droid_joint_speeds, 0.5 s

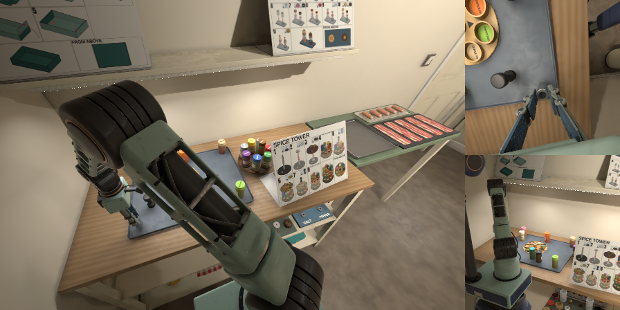R joints -41 44 -1 93 1 43 124, 446 345 936, 0 0 -100, -100 -9 0, 27. Torso joints 434. Base. Head -20 43. Camera -2 107 1576, 69 -25 -68, -35 -94 0

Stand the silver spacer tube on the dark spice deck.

[0.31, -0.30, -0.03, 0.23, 0.01, 0.07, -0.34, 0.87, 0.000, 0.000, 0.000, 0.000, 0.00, 0.00]
